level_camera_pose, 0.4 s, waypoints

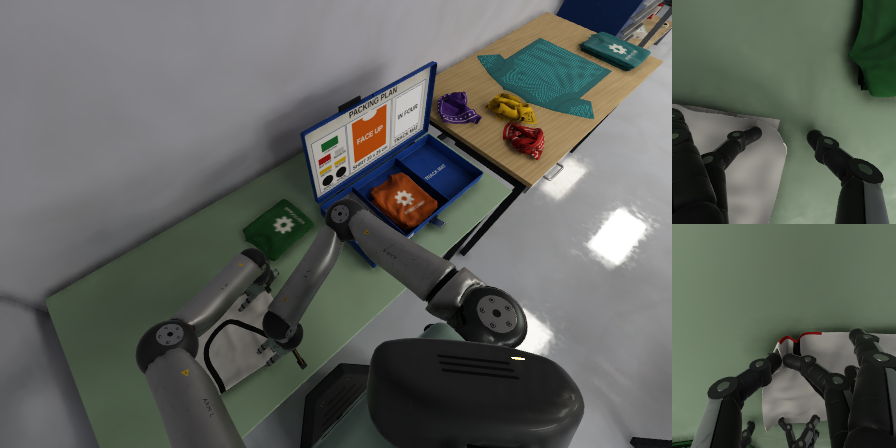R -135 1017 186, -16 98 11, -75 -5 -66, 0, tips 0 -12 144, 23 78 145, 0 6 144, -23 78 145. L -231 1033 374, -12 98 17, 76 -2 65, 50, tips 0 35 145, 23 -103 129, 0 -33 147, -23 -103 129. Base. Camera 1053, 2 85 52, 100 -3 0
R466754296484598511425495434000t500500500i500500500m500500500r500500500 L442758343488598517576498565050t500500500i500500500m500500500r500500500 B500500500

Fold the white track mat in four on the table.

Rt500506497m500495498 L442757343488598517576497565050t500499500i500501500m500500501r500501501
